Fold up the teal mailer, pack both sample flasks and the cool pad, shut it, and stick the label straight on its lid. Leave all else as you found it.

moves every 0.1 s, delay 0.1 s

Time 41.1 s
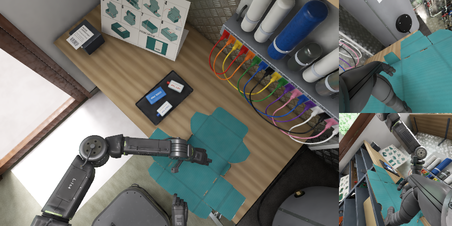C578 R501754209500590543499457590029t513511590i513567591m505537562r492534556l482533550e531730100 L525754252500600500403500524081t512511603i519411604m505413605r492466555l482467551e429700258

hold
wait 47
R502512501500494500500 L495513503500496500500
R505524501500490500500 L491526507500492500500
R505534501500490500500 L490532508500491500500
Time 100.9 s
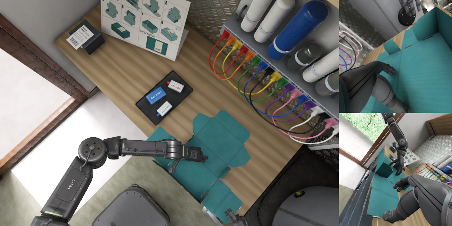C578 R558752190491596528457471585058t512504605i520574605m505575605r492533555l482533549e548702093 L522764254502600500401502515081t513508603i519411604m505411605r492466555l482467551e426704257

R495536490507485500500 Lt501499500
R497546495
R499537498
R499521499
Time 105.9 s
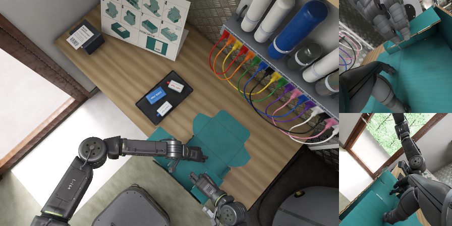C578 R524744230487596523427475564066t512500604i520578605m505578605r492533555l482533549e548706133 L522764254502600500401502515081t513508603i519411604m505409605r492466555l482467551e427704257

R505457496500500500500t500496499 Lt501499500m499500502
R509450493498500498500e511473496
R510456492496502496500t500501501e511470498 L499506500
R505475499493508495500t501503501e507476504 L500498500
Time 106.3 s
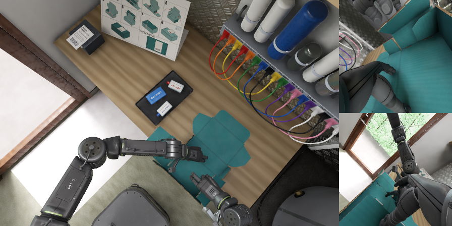C578 R525733229488597523427475564079t512491603i520582605m505582605r492533555l482533549e550702132 L522764254503600500401503515081t513508603i519411604m505410606r492466555l482467551e426704257

R498496508490514494500t500505501e502484510 L500486501500501504500
R492512515489519494500t500504501e499487517 L499467503503506507500t500501501
R489521517488521494500t500503500e496492521 L497449505506511509500t499503501m500501500
R488530515490520494500 L494438505509516511500m501501499
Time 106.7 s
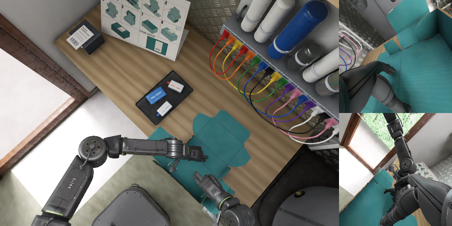C578 R527729230495599515434486574074t512495604i520582605m505582605r492533555l482533549e551695134 L522761255500600501401500516081t514507603i519411604m504409607r492466555l482467551e427702258

R489541513492517495500 L492438506510518513500t499502500
R493551509495512496500 L493450509510519513500
R496558505 L493466513509518514500
R498560501 L493481516509518513500
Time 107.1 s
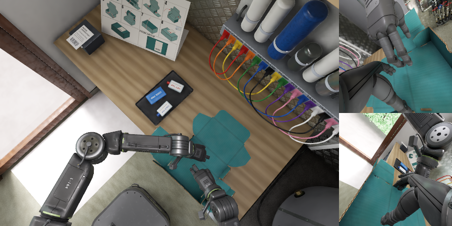C578 R524740234503600505449497586073t513497604i520582605m505582605r492533555l482533549e549696140 L520744257489599512406486532081t513511603i519411604m505410606r492466555l482467551e430691260

R499557499 L492492518509518513500
R499548498 L491499519510519513500
R499538499e492515504 L491505520510518513500e520488492
R499528499 L492514519510517512500e519491491
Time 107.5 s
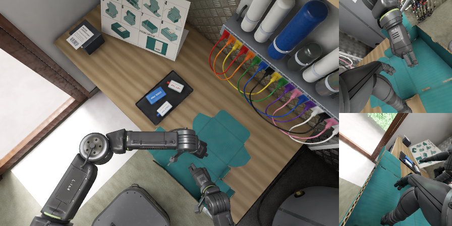C578 R524758235503600504451498587073t513497604i520582605m505582605r492533555l482533549e546705141 L518739263479595524417470547081t513511603i519411604m505410606r492466555l482467551e435687259

R500522499 L493520517508514510500e517497491
L495518512506510507500e515499493
R500510498 Le508502495
Rt500501501
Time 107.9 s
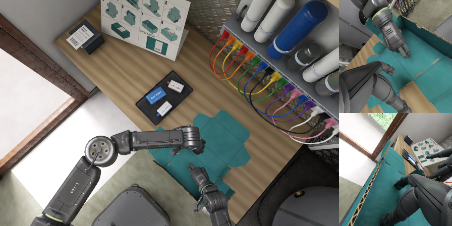C578 R523764235504600504451498587074t512495604i520582605m505582605r492533555l482533549e545706142 L515744269474589536430456556081t513511603i519411604m505410606r492466555l482467551e440684256

hold
Rt501502501
Rm501501501
Rm501502501
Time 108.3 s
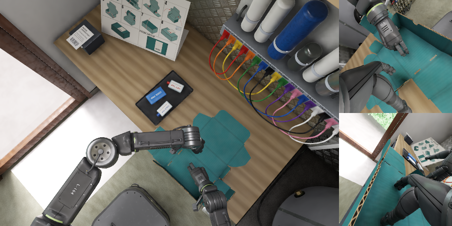C578 R523764235504600504451499587074t513495605i520582605m505581605r492533555l482533549e544706142 L515745270473588538431455557081t513511603i519411604m505410606r492466555l482467551e441685256

hold
Rt501503500 L501501500
Rm500502501 L502501500
hold
Rm500502501
Rt500503501
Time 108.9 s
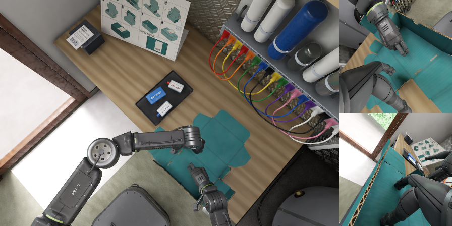C578 R523764235504600504451499587074t513496604i520582605m506582605r492533555l482533549e545706142 L515745270473588538431455557081t513511603i519411604m505410606r492466555l482467551e442685255

hold
Rt500504501
Lt502502499i499502501m499501499r500502501l501501500
Rm500503501 Lt500490501i498511502m498513500r500502506l501501505
Lt499480502i499519503m498520500r499498510l500498509
Lt498483503i499516502m499519500r499497511l499498509
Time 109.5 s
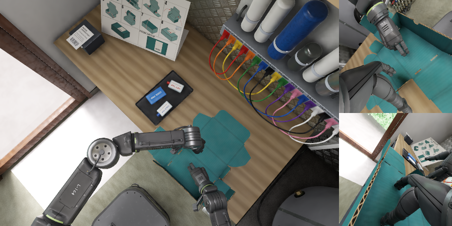C578 R523764235504600504451499587074t513496604i520582605m506582605r492533555l482533549e545706142 L515745270473588538431455557068t513503604i518422606m503422606r491467561l483468555e442685255

Rt500504501 Lt498495502i500513500m500515500r499495511l498496509
Lt499498500i500508499m500509500r499494511l499495509
Lt501490498i500506499r500492510l499494509
Lr500491510l499492508
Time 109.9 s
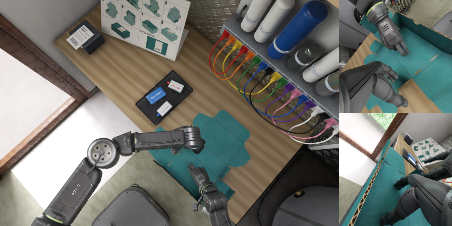C578 R523764235504600504451499587073t513496605i520582605m505582605r492533555l482533549e545706142 L515745270473588538431455557046t511494606i518435606m503437606r490461574l481463566e442685255

Li500502499r500490509l499491508
Lr500488508l500490507
Rm499503501 Lr500487507l500492505
Lr500486506l501494504
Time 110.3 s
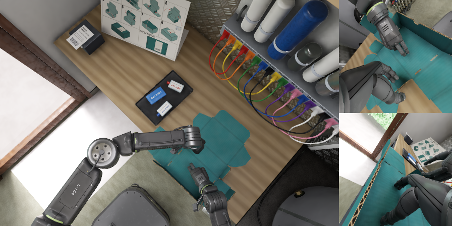C578 R523764235504600504451499587073t513496605i520582605m505582605r492533555l482533549e545706142 L515745270473588538431455557033t513484605i518438605m503438606r490448586l480452576e442685255

Rt500504500 Lr499485505l501496504
Lr499488504l500497504
Lr499491503l500497504
Rt501505501 Lr500493503l500496503
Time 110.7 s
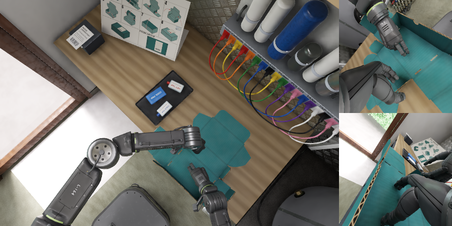C578 R523764235504600504451498587074t512496604i520582605m505582605r492533555l482533549e545706142 L515745270473588538431455557033t513484605i518438605m503438606r489431592l480446581e442685255

Lr500494503l500496503
Rm500503501 Lr500495503l500495503
Lr500495502l500496503
Lr500494502l500496502
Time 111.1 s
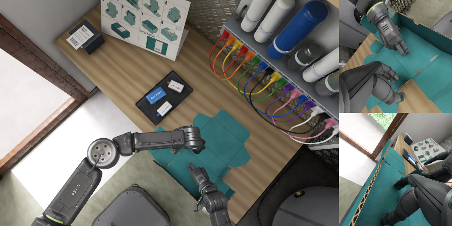C578 R523764235504600504451498587073t513496604i520582605m505582605r492533555l482533549e545706142 L515745270473588538431455557034t513484605i518438605m503438606r489423596l480441586e442685255

Lr500494502l500495502
L499500501r500494502l500495502
Lr500494501l500495501
Lr500494501l499495501
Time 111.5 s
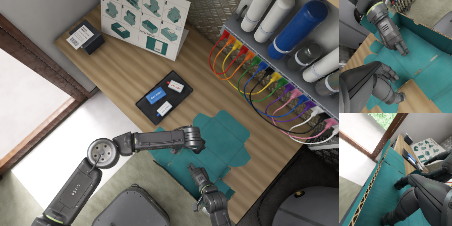C578 R523764235504600504451498587073t513496604i520582605m505582605r492533555l482533549e545706142 L515745270473588538431455557034t513484605i518438605m503438606r489415599l480434589e442685255

L500501500r500494500l499495501
L500503500r499494500l499495501
L500511500r499494499l500495500
L501520500r499494499l499495500
